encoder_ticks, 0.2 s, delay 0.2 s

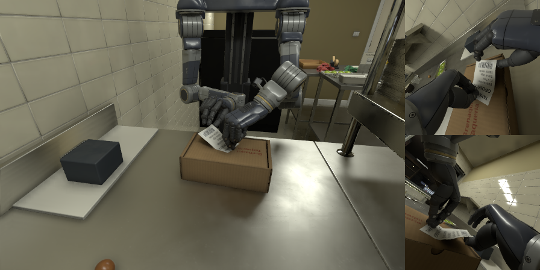R joints -21 5 -29 88 -94 -74 90, 505 -65 126, 79 -35 -50, 46 -20 87, 27, tips 16 24 125, 24 66 125, 6 66 125, -10 41 66, -22 39 59. L joints 2 38 -16 75 44 -80 -46, 560 13 92, 6 -13 -99, -43 89 -14, 0, tips 15 -46 122, 23 -50 125, 6 -47 124, -11 -43 56, -22 -42 51. Torso joints 690. Base. Camera 1100 17 404, -87 -15 -46, -17 99 0
1807,2104,1715,3049,975,1207,3069,27,16,24,125,24,66,125,6,66,125,-10,41,66,-22,39,59,2070,2479,1862,2907,2546,1136,1529,0,15,-46,122,23,-50,125,6,-47,124,-11,-43,56,-22,-42,51,690,0,0,2048

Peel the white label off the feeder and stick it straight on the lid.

1890,1981,1799,3216,955,1380,3024,48,14,11,124,24,74,125,6,74,125,-10,41,66,-21,39,59,2055,2465,1859,2923,2496,1172,1597,0,19,-75,106,19,-33,117,5,-34,116,-11,-43,56,-21,-42,51,690,0,0,2048
